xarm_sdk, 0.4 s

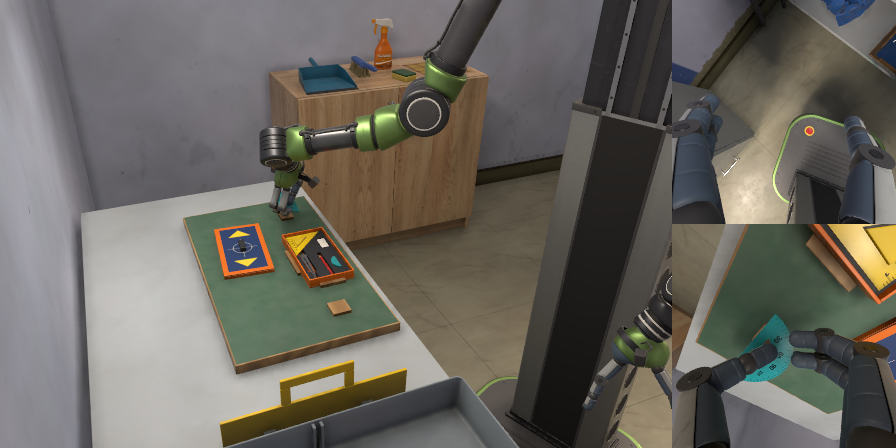R 260 -668 828, -6 -18 -98, 92 36 -13, 11, tips 0 -15 129, 12 13 131, -12 13 131. L 209 213 734, 40 27 -88, 24 -95 -19, 126, tips 0 75 145, 12 -74 147, -12 -74 147. Camera 1112 374 1555, -61 -62 -50, -71 70 0
right.set_servo_cartesian([260.0, -668.1, 827.9, -172.7, 8.4, 112.6])
right.set_gripper_position(74)
right.move_thumb(0.0, -14.8, 129.3)
right.move_index(11.5, 13.2, 130.9)
right.move_middle(-11.5, 13.5, 130.7)
left.set_servo_cartesian([209.2, 212.6, 734.1, -167.8, -26.3, 8.5])
left.set_gripper_position(850)
left.move_thumb(0.0, 75.2, 145.4)
left.move_index(11.5, -74.1, 146.5)
left.move_middle(-11.5, -74.1, 146.5)

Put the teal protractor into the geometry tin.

right.set_servo_cartesian([276.7, -607.6, 882.6, -165.2, 43.1, 118.0])
right.set_gripper_position(0)
right.move_thumb(0.0, -11.1, 127.5)
right.move_index(11.5, 9.8, 128.9)
right.move_middle(-11.5, 10.8, 129.6)
left.set_servo_cartesian([209.0, 213.7, 733.9, -167.9, -26.3, 8.5])
